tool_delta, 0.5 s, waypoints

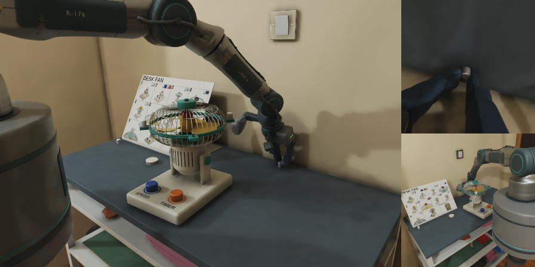R 251 444 964, 27 92 30, -74 0 67, 15. Base. Camera 464, -1 33 94, 100 4 0

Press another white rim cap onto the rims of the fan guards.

R489564353489500482485 B500500500
